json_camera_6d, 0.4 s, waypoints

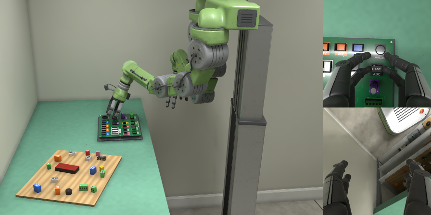R 87 -32 2161, -2 93 36, -54 30 -79, 126, tips 18 -74 147, 18 74 147, -18 74 147, -18 -74 147. L -256 32 1979, -42 87 28, -14 -36 92, 28, tips 18 22 146, 18 -22 147, -18 -20 146, -18 20 146. Base. Camera 805, 2 -93 -37
{"right": {"position": [0.087, -0.032, 2.161], "rotation": [0.840, 0.213, -0.500, -0.543, 0.296, -0.786], "gripper": 0.126, "thumb": [0.018, -0.074, 0.147], "index": [0.018, 0.074, 0.147], "middle": [-0.018, 0.074, 0.147], "ring": [-0.018, -0.074, 0.147]}, "left": {"position": [-0.256, 0.032, 1.979], "rotation": [-0.898, -0.346, -0.273, -0.140, -0.362, 0.921], "gripper": 0.028, "thumb": [0.018, 0.022, 0.146], "index": [0.018, -0.022, 0.147], "middle": [-0.018, -0.020, 0.146], "ring": [-0.018, 0.020, 0.146]}, "base": [0.000, 0.000, 0.000]}

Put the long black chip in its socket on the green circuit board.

{"right": {"position": [0.087, -0.032, 2.161], "rotation": [0.840, 0.213, -0.500, -0.543, 0.296, -0.786], "gripper": 0.126, "thumb": [0.018, -0.074, 0.147], "index": [0.018, 0.074, 0.147], "middle": [-0.018, 0.074, 0.147], "ring": [-0.018, -0.074, 0.147]}, "left": {"position": [-0.254, 0.014, 1.944], "rotation": [-0.913, -0.323, -0.250, -0.123, -0.367, 0.922], "gripper": 0.028, "thumb": [0.018, 0.023, 0.146], "index": [0.018, -0.022, 0.147], "middle": [-0.018, -0.022, 0.146], "ring": [-0.018, 0.022, 0.146]}, "base": [0.000, 0.000, 0.000]}
